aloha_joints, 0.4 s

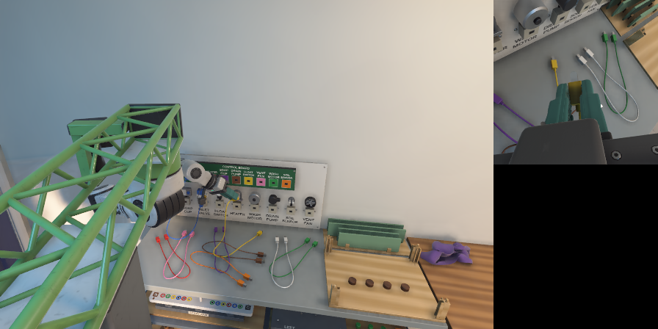R joints -54 69 91 116 -80 -51 -27, 750 -200 259, 24 -70 -67, -60 -65 46, 15. Torso joints 537. Base. Camera -387 -212 930, 91 -4 -42, -4 -100 0
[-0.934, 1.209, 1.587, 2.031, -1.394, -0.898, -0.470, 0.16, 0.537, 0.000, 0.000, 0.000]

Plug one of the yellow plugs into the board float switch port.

[-1.105, 1.143, 1.459, 2.087, -1.816, -0.944, -0.372, 0.00, 0.537, 0.000, 0.000, 0.000]
